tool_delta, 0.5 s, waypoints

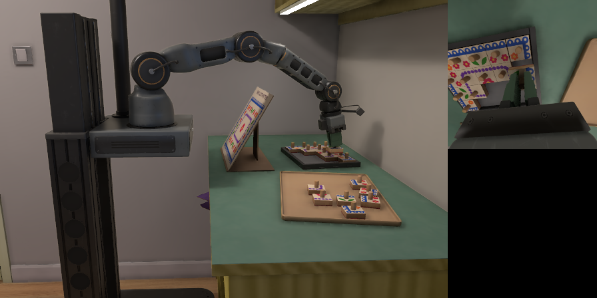R 402 316 1367, 20 98 3, 16 0 -99, 11. Base. Camera 406, 0 24 97, 100 0 0

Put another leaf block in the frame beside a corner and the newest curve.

R498500514500500500489 B500500500
